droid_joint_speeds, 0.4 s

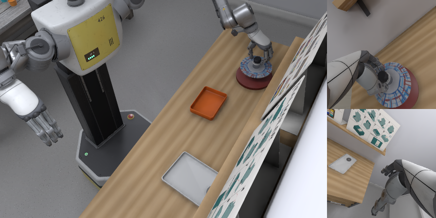R joints 59 116 -29 110 -71 77 -157, 443 -409 496, 0 0 -100, 100 0 0, 104, tips 9 -10 133, 25 112 135, 7 113 135, -11 113 131. L joints 25 93 -48 112 51 -41 57, 575 542 123, -1 1 -100, -99 -14 1, 39, tips 14 -23 134, 25 -78 136, 6 -78 135, -11 -78 132. Torso joints 730. Base. Camera 1070 -522 1187, -46 41 -78, 73 68 -7

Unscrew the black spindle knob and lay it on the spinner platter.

[0.00, 0.00, 0.01, 0.00, 0.00, 0.01, 0.00, 0.00, 0.000, 0.000, 0.000, 0.000, 0.000, 0.000, 0.000, 0.000, 0.000, 0.000, 0.000, 0.000, 0.46, 0.03, -0.25, -0.37, 1.90, 0.19, -2.68, 0.63, 0.000, 0.000, 0.000, 0.000, 0.000, 0.000, 0.000, 0.000, 0.000, 0.000, 0.000, 0.000, -0.001, 0.000, 0.000, 0.000]
